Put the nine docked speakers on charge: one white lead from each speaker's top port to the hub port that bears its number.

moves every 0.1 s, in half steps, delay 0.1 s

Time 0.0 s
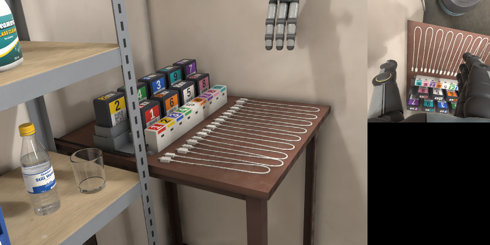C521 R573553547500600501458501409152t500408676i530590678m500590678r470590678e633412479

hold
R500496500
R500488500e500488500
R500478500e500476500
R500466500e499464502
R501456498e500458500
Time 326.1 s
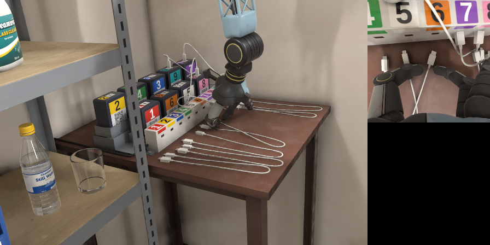C521 R519615541475589537566488574021t500477658i530625657m500521660r470624657e530438508

R504482497
R511468492500496500500
R519458485500490500500
R527460482500486500500
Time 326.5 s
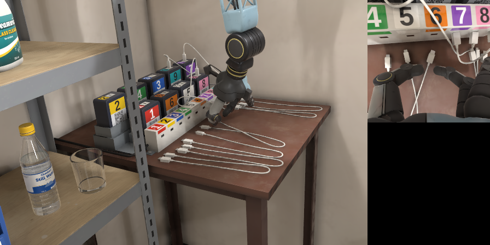C521 R521609540474589537563487576021t500477658i530625657m500521660r470624657e532433508

R528466480500486500500
R521480484500490500500
R508490493500494500500
hold
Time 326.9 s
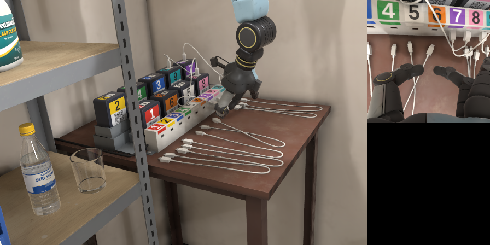C521 R525604537471589535558487580021t500477658i530625657m500521660r470624657e535428510

hold
hold
R494508504500514500500t500501500m500499500
R486518511500528500500
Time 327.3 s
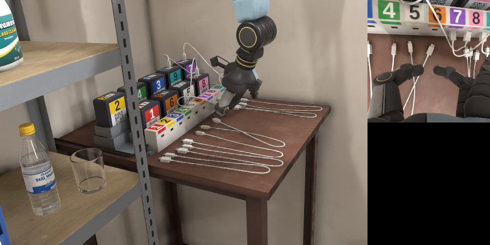C521 R525604537471589535558487580021t500477658i530625657m500521660r470624657e535428510

R478522513500536500500
R477520515501536498500
R479520514501536498500
R480522513501534498500e453526454
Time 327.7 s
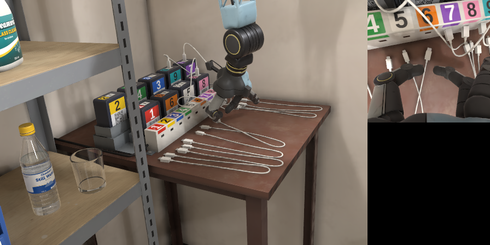C521 R521609540481589541576487564019t500478658i530625657m500520660r470624657e529431505

R483524512500524500500e465528467
R488526510502512501500e479530483
R496524507
R498518504501502498500
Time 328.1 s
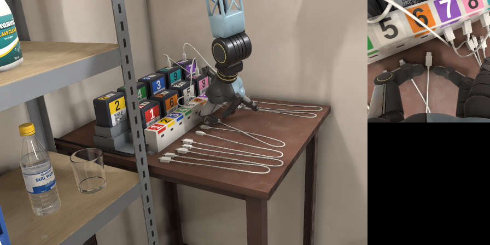C521 R518614542486589543584488553018t500478657i530625657m500520660r470624657e523438500

hold
R499514502501500498500
Rt500498502
hold
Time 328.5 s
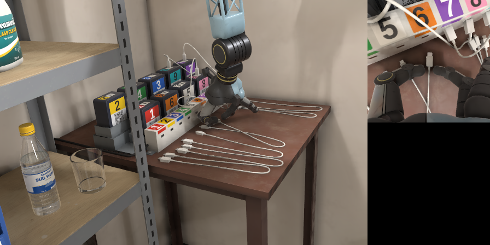C521 R518614542485589542584489552017t500480656i530625657m500520660r470624657e525438502

Rt500497503
Rt500497503
Rt500496503
hold
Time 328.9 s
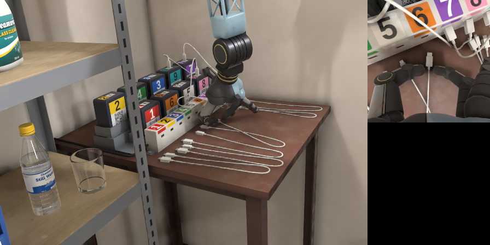C521 R518614542485589542584490553017t500479657i530625657m500520660r470624657e525438502

hold
R504500500t500496503
R509490496
R512494495t500497502
